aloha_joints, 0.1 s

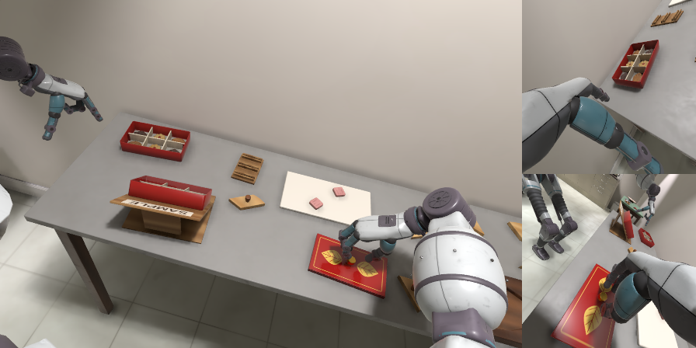R joints 124 59 -91 72 126 -89 -93, 764 -439 67, 0 -1 -100, -25 97 -1, 34, tips 22 31 153, 34 85 154, 9 86 154. L joints 36 98 -6 115 86 -48 15, 638 497 79, -7 2 -100, -97 22 7, 105, tips 70 38 134, 34 -130 154, 8 -44 91. Torso joints 288. Base. Camera 192 -356 802, 64 27 -72, 52 -84 14
[0.621, 1.714, -0.113, 2.009, 1.506, -0.845, 0.261, 0.88, 0.070, 0.038, 0.134, 0.034, -0.130, 0.154, 0.008, -0.044, 0.091, 2.170, 1.032, -1.587, 1.250, 2.206, -1.557, -1.623, 0.29, 0.022, 0.031, 0.153, 0.034, 0.085, 0.154, 0.009, 0.086, 0.154, 0.288, 0.000, 0.000, 0.000]

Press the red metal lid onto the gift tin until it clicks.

[0.618, 1.713, -0.110, 2.009, 1.506, -0.846, 0.261, 0.88, 0.070, 0.039, 0.133, 0.033, -0.130, 0.154, 0.008, -0.044, 0.090, 2.144, 1.038, -1.583, 1.264, 2.200, -1.535, -1.628, 0.29, 0.022, 0.031, 0.153, 0.034, 0.086, 0.154, 0.009, 0.086, 0.154, 0.288, 0.000, 0.000, 0.000]
